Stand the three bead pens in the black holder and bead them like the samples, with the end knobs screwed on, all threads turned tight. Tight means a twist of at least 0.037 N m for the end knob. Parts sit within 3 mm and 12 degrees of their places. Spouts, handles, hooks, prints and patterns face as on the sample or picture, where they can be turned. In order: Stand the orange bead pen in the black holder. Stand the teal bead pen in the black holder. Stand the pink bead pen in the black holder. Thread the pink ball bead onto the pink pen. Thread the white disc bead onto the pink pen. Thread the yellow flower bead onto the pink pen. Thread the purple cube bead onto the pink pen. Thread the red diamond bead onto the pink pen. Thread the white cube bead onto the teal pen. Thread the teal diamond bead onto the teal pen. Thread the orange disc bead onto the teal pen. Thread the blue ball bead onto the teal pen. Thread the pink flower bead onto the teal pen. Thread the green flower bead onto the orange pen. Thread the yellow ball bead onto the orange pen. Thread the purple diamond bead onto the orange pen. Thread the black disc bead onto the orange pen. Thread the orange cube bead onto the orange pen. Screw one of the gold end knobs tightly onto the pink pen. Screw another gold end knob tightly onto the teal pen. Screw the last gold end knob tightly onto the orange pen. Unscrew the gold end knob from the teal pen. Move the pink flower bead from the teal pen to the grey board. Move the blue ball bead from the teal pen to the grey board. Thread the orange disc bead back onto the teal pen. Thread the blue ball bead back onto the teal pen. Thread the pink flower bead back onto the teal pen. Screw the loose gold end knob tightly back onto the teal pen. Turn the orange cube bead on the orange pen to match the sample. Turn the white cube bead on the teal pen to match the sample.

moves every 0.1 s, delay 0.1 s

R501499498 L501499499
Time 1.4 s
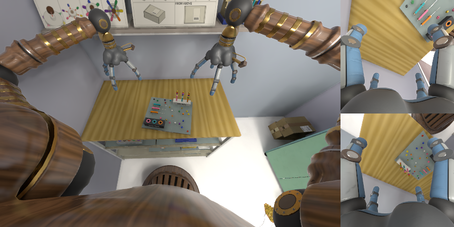C556 R559603375500600500402500519195t500390679i609500679m500609679r391500679e640547311 L426617396500600500598500481195t500610679i610500679m500390679r390500679e355560321

Ri503500499r497500499
Ri513500494r487500494
Ri523500489r477500489
Ri526500486r474500486
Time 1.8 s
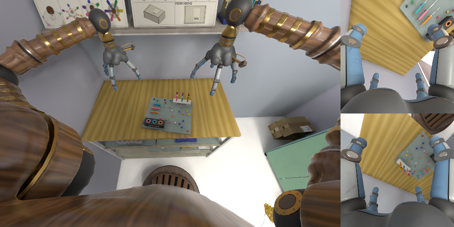C556 R559603375500600500402500519195t500390679i620500674m500609679r380500674e640546311 L426617397500600500598500481195t500610679i610500679m500390679r390500679e355560321

Ri523500486r477500486
Ri516500488r484500488
R501500499
hold
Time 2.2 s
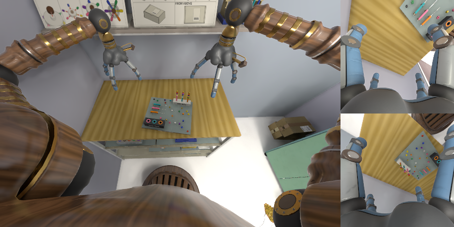C556 R559603375500600500402500519195t500390679i644500659m500609679r356500659e640547311 L426617397500600500598500481195t500610679i610500679m500390679r390500679e355560321

Rt500501500i502500498r498500498 Li499500500r501500500
R501503498t500506500m500494500 L501502498t500494500i494500500m500506500r506500500
R501508498t500511500m500489500 L501508498t500488500i488500500m500512500r512500500
R501508499t500512500m500489500 L501508498t500488500i488500500m500512500r512500500
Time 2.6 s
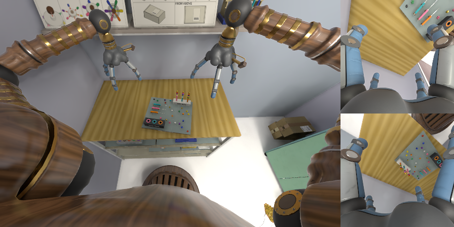C556 R559605375500600500402500519188t500396679i646500658m500604679r354500658e640548311 L426619396500600500598500481188t500604679i604500679m500396679r396500679e355561321

R501504499t500509500m500489500 Lt500491500i489500500m500511500r511500500
Rt500506500m500489500 Lt500494500i489500500m500511500r511500500
R501499498t500505500m500489500 Lt500495500i489500500m500511500r511500500
Rt500505500m500489500 Lt500495500i489500500m500511500r511500500
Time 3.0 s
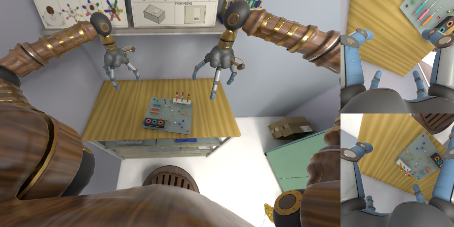C556 R559606375500600500402500519164t500407679i646500658m500590679r354500658e641548311 L426620396500600500598500481163t500593679i589500679m500410679r411500679e355562320

Rt500507500m500489500 Lt500493500i489500500m500511500r511500500
Rt500507500m500489500 Lt500492500i489500500m500511500r511500500
R502499498t500508500m500489500 L501498498t500492500i489500500m500511500r511500500
R502499497t500508500m500489500 Lt500491500i488500500m500511500r512500500
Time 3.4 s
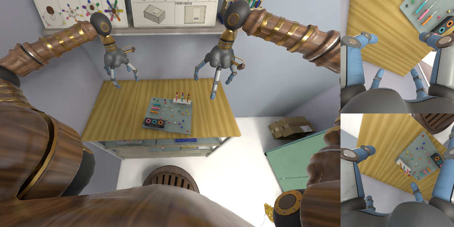C556 R559606375500600500402500519143t500415679i646500658m500577679r354500658e641548311 L426620396500600500598500481142t500584679i577500679m500423679r423500679e355562320

Rt500508500m500489500 Lt500491500i488500500m500512500r512500500
Rt500508500m500488500 Lt500491500i488500500m500512500r512500500
Rt500508500m500488500 Lt500491500i488500500m500512500r512500500
Rt500508500m500488500 Lt500491500i488500500m500512500r512500500
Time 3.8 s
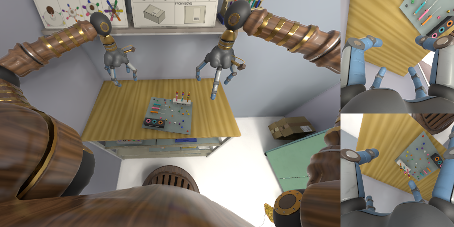C556 R559606375500600500402500519119t500425679i646500658m500564679r354500658e641548311 L426620396500600500598500481117t500574679i563500679m500437679r437500679e355562320

Rt500509500m500487500 Lt500489500i495500500m500505500r505500500
Rt500511500m500487500 Lt500488500i494500500m500506500r506500500
Rt500512499m500487497 Lt500488500 B500495507
Rt500512500m500487492 Lt500498499i495500499m500505499r505500499 B501485521
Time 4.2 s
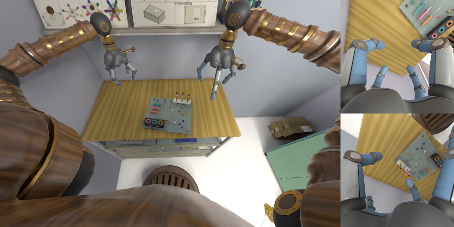C557 R559606375500600500402500519092t500437679i646500658m500549679r354500658e641548311 L426620396500600500598500481096t500560679i555500679m500444679r445500679e355561320

Rt500512500m500488489 Lt500489497i482500495m500519495r518500495 B502474538
Rt500512500m500489486 Lt500496500i499500500m500501500r500500499 B503465551
Rt500512496m500489491 Lt500490499i490500498m500510498r510500498 B504458559
Rt500513491m500489495 Lt500501501i509500502m500491502r491500502 B505455563
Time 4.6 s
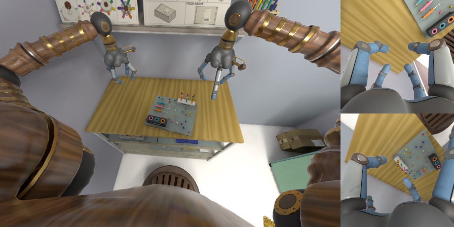C556 R560606375500600500402500519062t500452678i646500658m500534664r354500658e642549311 L427620396500600500598500481080t500552678i547500678m500453678r453500677e356561321

Rt500511489m500489498 Lr494500502 B505456563
Rt500512488m500489499 Lt500503501 B504461557
Rt500512492m500494500 B503469546
Rm500495500 L499500499 B502480531
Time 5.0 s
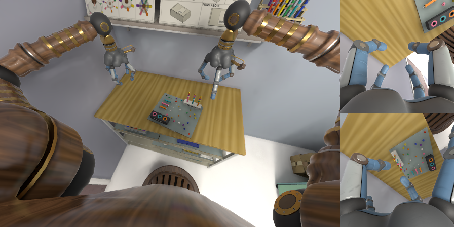C556 R559606375500600500402500519035t500468664i646500658m500522663r354500658e640549312 L426620396500600500598500481087t500554679i553500678m500447679r447500679e354562321

Rt500506498 B501491515
Rt500504500
Rt500504500
Rt500505500
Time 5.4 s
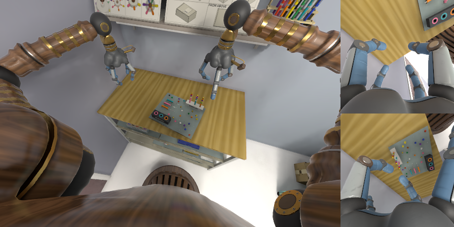C556 R559606375500600500402500519025t500475663i646500658m500520663r354500658e641548311 L426620396500600500598500481087t500554679i553500678m500447679r447500679e355562320

Rt500502499m500498499
Rt500504497i496500503m500493496r504500503
Rt500501500i501500500m500500499r499500500
Rt500504498i498500502m500496497r502500502
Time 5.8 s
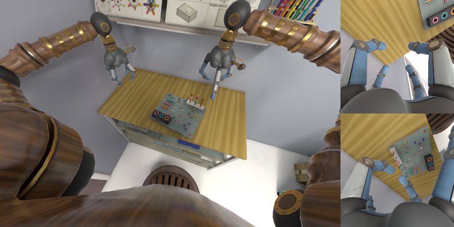C556 R559606375500600500402500519017t500479661i644500659m500516661r356500659e641548311 L426620396500600500598500481087t500554679i553500678m500447679r447500679e355562321

Rt500501501i502500498m500504502r498500498
Rt500501501i501500499r499500499
Rt500498502m500506503 L501499498
R499499501500507499500t500498501m500504501 L510499493500505500500
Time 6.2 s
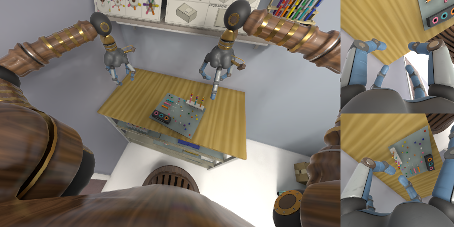C556 R559606375500600500402500519020t500480663i645500658m500519662r355500658e641548311 L426620396500600500598500481087t500554679i553500678m500447679r447500679e355562320

R498500505501515498500 L521499486500511500500
R495506510502523497500 L533499479500517500500
R492514513502531497500e484498514 L542501473500523500500e512501515
R492524514503534497500e483502515 L546508471500525500500e514503518
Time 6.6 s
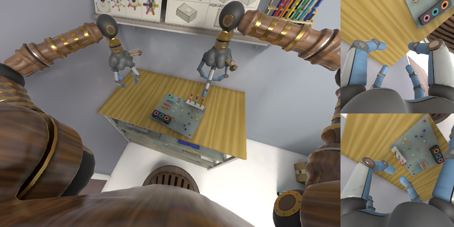C556 R556609379504600500414504552024t500478663i646500658m500522663r354500658e636547315 L440620388500600500590500457087t500554679i553500678m500447679r447500679e358562324

R492534514504533497500e484511515 L546515470500525500500e517510519
R492543513504531497500e484519515 L544523471500524500500e517516518
R493548512504529497500e483523515 L543529473500523499500e520518519
R493552510505526498500e485527513 L540535474499521499500
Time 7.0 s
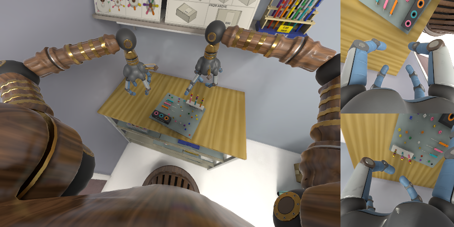C556 R553628386511599502450504586024t500478663i646500658m500522663r354500658e629554322 L459631376500600501568501427087t500554679i553500678m500447679r447500679e365567332

R494552508505522498500e487529511 L538538475499520500500
R497544505503515499500 L536540476500519500500
R499532502502508500500 L534542477500518499500
R501518500 L530545479500517499500
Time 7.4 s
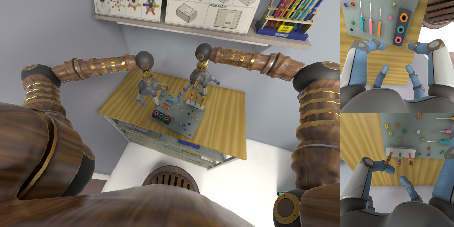C557 R551648389514599503473501596024t500478663i646500658m500522663r354500658e624565325 L475650365500600500543500410087t500554679i553500678m500447679r447500679e375578339

L527546482500515499500e522524511
R500499498 L519539487500510500500
L509529493500505500500
L503516497
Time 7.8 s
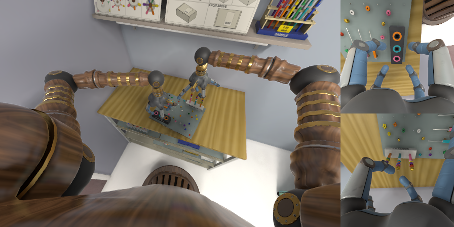C556 R551649389513599503473500596024t500478663i646500658m500522663r354500658e624566325 L483667360499600499527500404087t500554679i553500678m500447679r447500679e382587343

hold
hold
hold
R501505499e497501502
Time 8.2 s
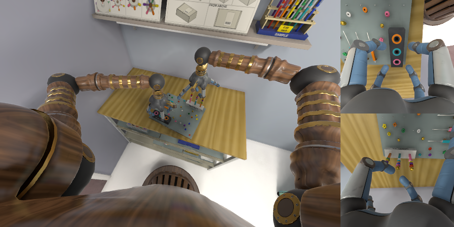C556 R551649389513599504473500596024t500478663i646500658m500522663r354500658e625566325 L484668360500600500527500404087t500554679i553500678m500447679r447500679e382588342

R502512499
R502519499
R501524499
R500524499
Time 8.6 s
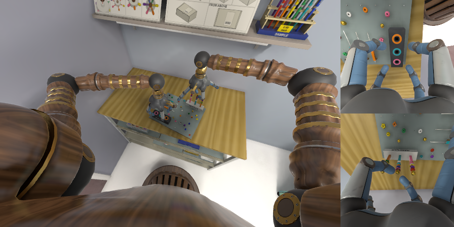C556 R551657389513599503473501596024t500478663i646500658m500522663r354500658e624570325 L484668360500600500527500404087t500554679i553500678m500447679r447500679e382588342

R500521499e495511502
R500514498
R500507498
hold
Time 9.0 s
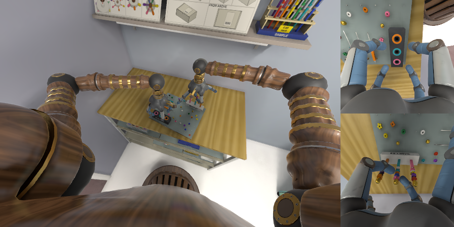C556 R551664389513599503473500596024t500478663i646500658m500522663r354500658e623573325 L484669360500600499527500404087t500554679i553500678m500447679r447500679e382588342

hold
R501499499t500503500m500497500
Rt500505500m500495500
Rt500505500
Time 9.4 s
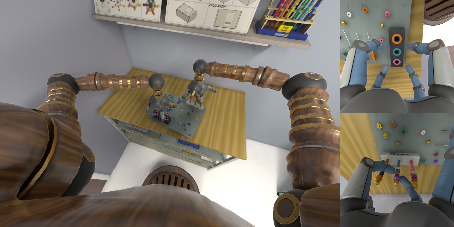C556 R551665389513599504473500596020t500481663i646500658m500520663r354500658e623574325 L484668360500600499527500404087t500554679i553500678m500447679r447500679e382588342

Rt500505500m500495500
Rt500505500m500495500
Rt500505500m500495500
Rt500501500m500495500
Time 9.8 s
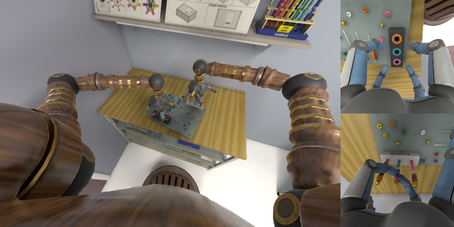C556 R551664389513599504473500596009t500486664i646500658m500515664r354500658e623574325 L484668360500600500527500404087t500554679i553500678m500447679r447500679e382588342

Rt500502498i499500501m500496497r501500501
Rt500507494i495500504m500490491r505500504
Rt500511490i492500506m500485486r508500506
Rt500512491i492500506m500484487r508500506
Ri492500506r508500506
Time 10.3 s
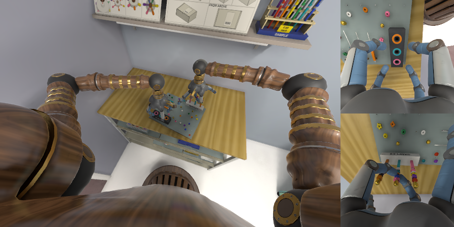C557 R551665389513599503473500596006t500487662i639500663m500513662r361500663e623574325 L484668360500600499527500404087t500554679i553500678m500447679r447500679e382588342

Ri492500506r508500506
Ri492500505m500484488r508500505
Ri492500505r508500505
Ri492500505r508500505
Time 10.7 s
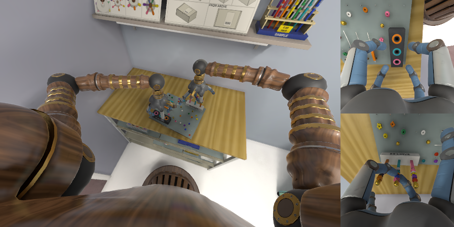C557 R551665389513599503473500596006t500488662i630500669m500513662r370500669e623574325 L484668360500600500527500404087t500554679i553500678m500447679r447500679e382588342

Ri493500504r507500504
R500498499i493500504r507500504
Ri493500504r507500504
hold
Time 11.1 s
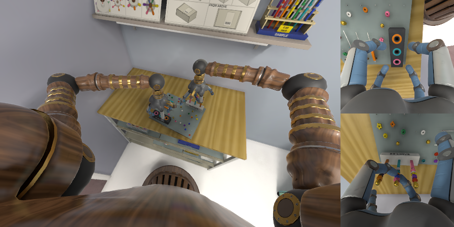C557 R551665389513599503473500596006t500488662i622500674m500513662r378500674e623574325 L484668360500600499527500404087t500554679i553500678m500447679r447500679e382588342

Ri494500503r506500503
hold
hold
R500496499
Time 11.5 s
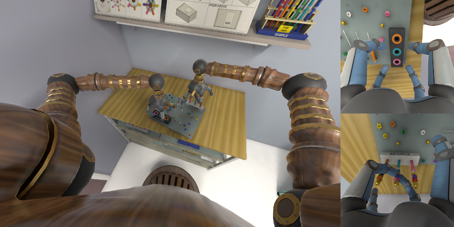C557 R551665389513599503473500596006t500488662i616500676m500513662r384500676e623574325 L484668360500600499527500404087t500554679i553500678m500447679r447500679e382588342

R500494499
R503493499
R507494499
R511495500500501500500
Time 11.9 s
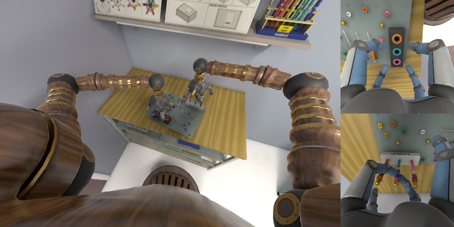C557 R552662389513599504473500596006t500488662i616500676m500513662r384500677e624573324 L484668360500600499527500404087t500554679i553500678m500447679r447500679e382588342

R514497500
R514498500
R512499500
R508501500
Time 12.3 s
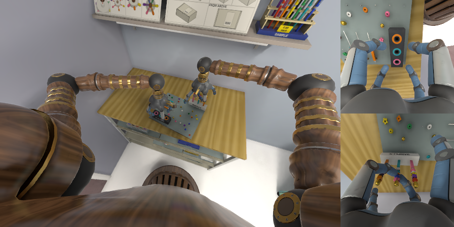C556 R558662390513599503473500596006t500488662i616500677m500513662r384500677e628572322 L484668360500600499527500404087t500554679i553500678m500447679r447500679e382588342

R504503499e500500500
R502504499 L500500499
R501504499t500508494m500487491
R500502499t500503498m500495497
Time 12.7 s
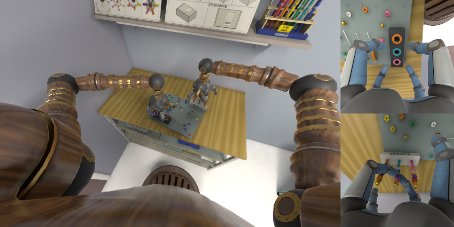C557 R559664390513599503473500596006t500488662i616500677m500513662r384500677e628573322 L484668360500600499527500404087t500554679i553500678m500447679r447500679e382588342

Rt500499500m500501500
Rt500499500
Rt500498499m500502499
Rt500498499m500502499
Rt500494499i505500497m500505499r495500497
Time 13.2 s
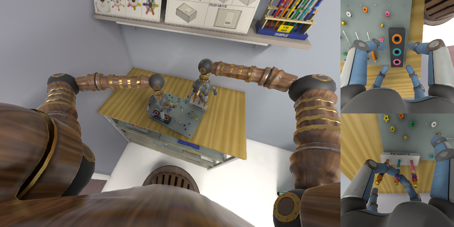C556 R559664390513599503473500596011t500485663i616500677m500516663r384500677e628573322 L484668360500600500527500404087t500554679i553500678m500447679r447500679e382588342

Rt500493500i517500491m500506500r483500491
Ri521500488r479500488
Rt500498501i517500489r483500489
Ri514500490m500501501r486500490
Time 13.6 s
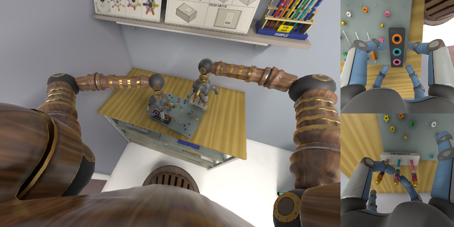C556 R559664390513599503473500596024t500478662i633500668m500521662r367500668e628573322 L484669360500600499527500404087t500554679i553500678m500447679r447500679e382588342

Ri510500492r490500492
hold
Ri504500497r496500497
hold
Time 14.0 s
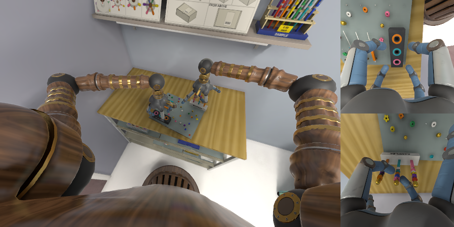C556 R559664390513599503473500596024t500478663i644500659m500522663r356500659e628573322 L484668360500600499527500404087t500554679i553500678m500447679r447500679e382588342

R500497499i501500499r499500499 L501500499
R501486498500499500500 L501505499501500500500
R501473498500497500500 L502511499
R501464499499493501500i504500497r496500497e502482500 L502517499
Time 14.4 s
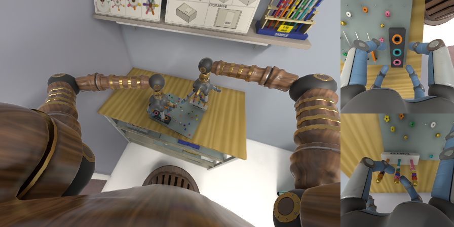C557 R559660390513599503472500596024t500479663i643500660m500522663r357500660e629570321 L484670360500600500527500404087t500554679i553500678m500447679r447500679e382590342

R501464497498490502500e503480499 L501522499
R505477488498485502500i504500496r496500496 L500523499
R510491477497481503500i501500499r499500499 L500519499
R519498462497480503500 L501512499
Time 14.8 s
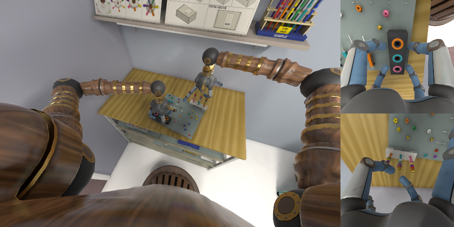C556 R561649387510599503454502589024t500479663i646500657m500522663r354500657e635565317 L484681360500600500527500404087t500554679i553500678m500447679r447500679e383596341

R524500450497479503500e536500466 L501507498t500497500i498500500m500502500r503500500
R526500445498480503500e537498461 Lt500495500i496500500m500504500r505500500
R527500444498482503500e536500457 L500500499t500495500r505500500
R526500444497484503500e535499454 Lt500495500i496500500m500504500r505500500
